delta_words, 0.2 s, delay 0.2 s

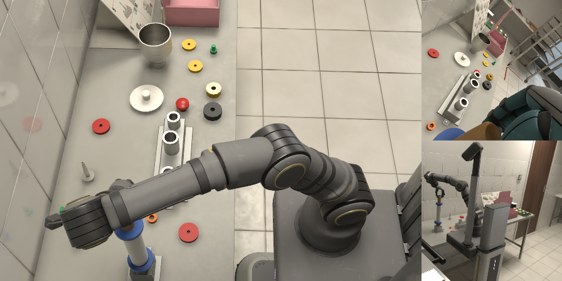R -166 863 402, 0 100 0, 26 0 97, 24, tips 13 19 105, 18 56 105, 4 54 105. Base. Camera 1214, 0 84 54, 100 0 0

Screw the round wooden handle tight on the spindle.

R right 0 ccw 6 open 5t500497500i500502500m500504500 B500500500
